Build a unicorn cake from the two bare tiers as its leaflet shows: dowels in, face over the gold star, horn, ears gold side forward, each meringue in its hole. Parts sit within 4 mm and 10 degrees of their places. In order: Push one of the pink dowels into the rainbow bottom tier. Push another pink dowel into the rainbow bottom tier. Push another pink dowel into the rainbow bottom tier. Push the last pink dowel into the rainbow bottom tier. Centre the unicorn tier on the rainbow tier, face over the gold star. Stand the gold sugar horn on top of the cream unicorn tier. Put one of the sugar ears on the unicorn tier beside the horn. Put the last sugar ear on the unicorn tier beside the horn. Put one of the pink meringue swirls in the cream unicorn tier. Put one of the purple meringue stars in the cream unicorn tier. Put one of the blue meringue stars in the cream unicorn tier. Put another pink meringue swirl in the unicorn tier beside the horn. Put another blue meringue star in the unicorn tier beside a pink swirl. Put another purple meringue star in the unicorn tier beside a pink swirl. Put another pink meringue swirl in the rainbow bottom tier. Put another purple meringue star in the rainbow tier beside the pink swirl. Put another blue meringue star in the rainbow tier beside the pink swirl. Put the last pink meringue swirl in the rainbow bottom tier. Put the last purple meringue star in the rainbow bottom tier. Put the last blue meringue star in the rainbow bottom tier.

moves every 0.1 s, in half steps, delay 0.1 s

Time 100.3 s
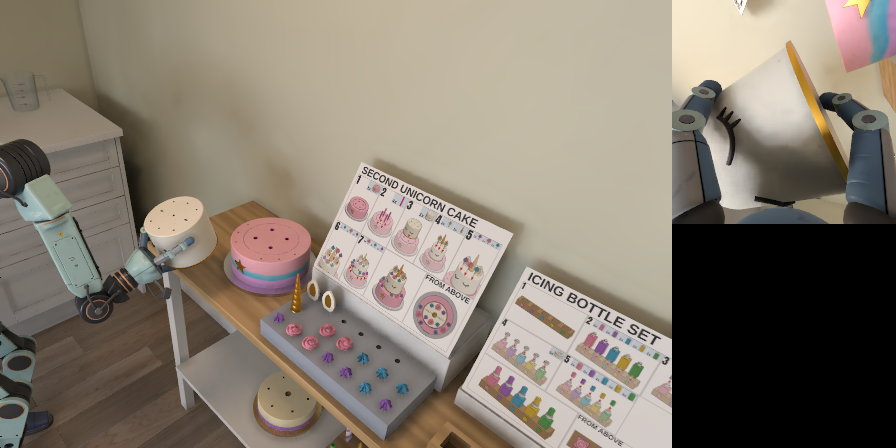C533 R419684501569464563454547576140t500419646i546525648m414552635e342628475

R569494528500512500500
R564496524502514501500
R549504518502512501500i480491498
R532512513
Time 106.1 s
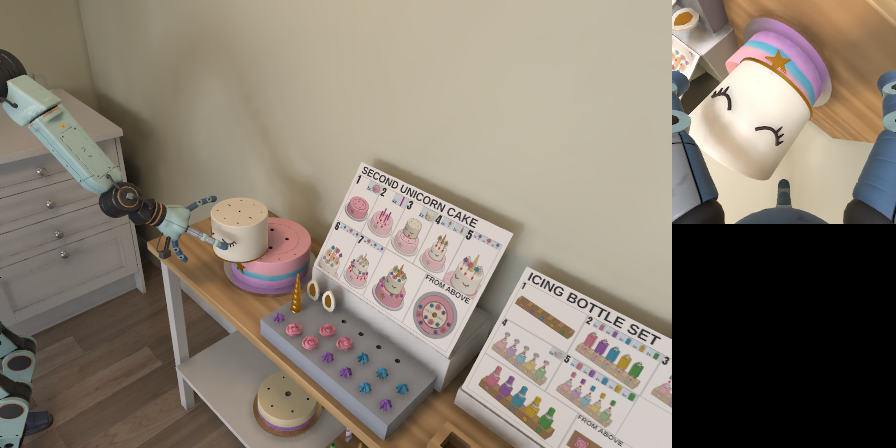C533 R428688513571562534444520580142t500397632i588551634m408553632e329588496

R380458547515548535500t500501501m500501500
R383460552514544531500m502499501
R382460558515542529500
R382462562513538527500
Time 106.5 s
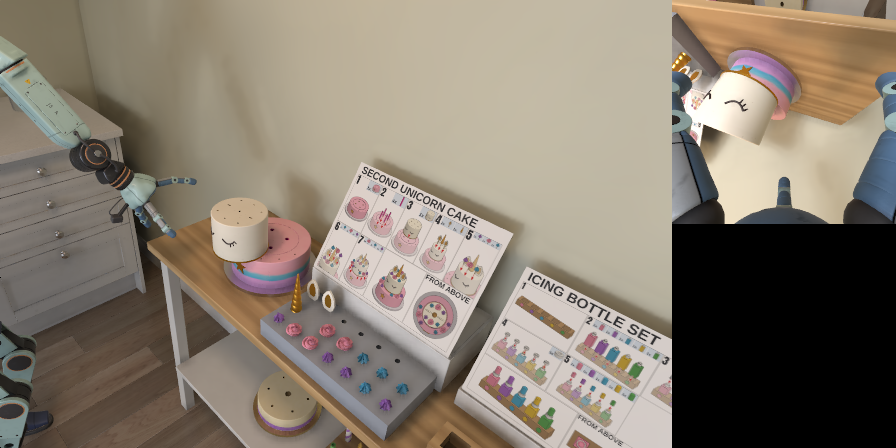C533 R403679523564575519473499596142t500398633i588551634m411552633e309568506

R386464565512536524500
R390468564512534522500
R389470568513532520500
R386472571515532521500
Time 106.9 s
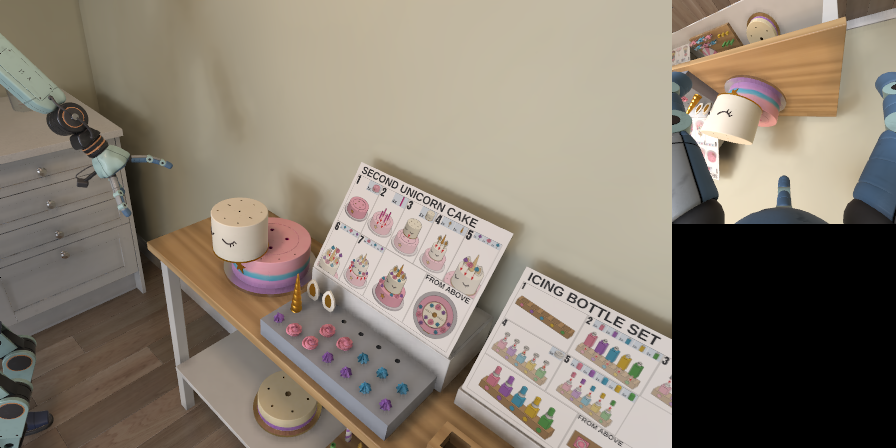C533 R379671536555583511502486599142t500398633i588551634m412551634e289557511

R385472573514532523500
R389470574514532523500
R391468577516532525500
R393470577515532527500
